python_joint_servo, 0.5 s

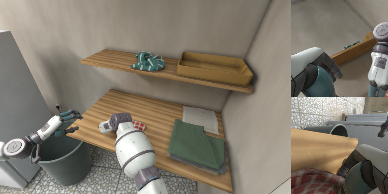R joints 59 31 -52 95 66 -50 -102, 770 3 847, 77 22 -60, -46 85 -27, 1, tips 23 49 152, 30 70 154, 6 71 154. L joints 36 56 -54 122 -68 -37 113, 636 132 947, 81 -33 -49, -46 18 -87, 49, tips 21 -23 153, 30 -93 154, 6 -93 154. Torso joints 501. Base. Camera 246 -393 1504, 78 26 -57, 33 -94 2
right.servo_j([1.037, 0.541, -0.910, 1.651, 1.155, -0.871, -1.788])
right.gripper.move(0.001)
right.move_thumb(0.023, 0.049, 0.152)
right.move_index(0.030, 0.070, 0.154)
right.move_middle(0.006, 0.071, 0.154)
left.servo_j([0.623, 0.981, -0.939, 2.137, -1.195, -0.647, 1.964])
left.gripper.move(0.049)
left.move_thumb(0.021, -0.023, 0.153)
left.move_index(0.030, -0.093, 0.154)
left.move_middle(0.006, -0.093, 0.154)
torso.move(0.501)
base.move(0.000, 0.000, 0.000)

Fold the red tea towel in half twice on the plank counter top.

right.servo_j([1.031, 0.530, -0.923, 1.654, 1.115, -0.868, -1.770])
right.gripper.move(0.000)
right.move_thumb(0.023, 0.058, 0.148)
right.move_index(0.029, 0.063, 0.151)
right.move_middle(0.006, 0.068, 0.153)
left.servo_j([0.622, 0.981, -0.939, 2.137, -1.196, -0.647, 1.965])
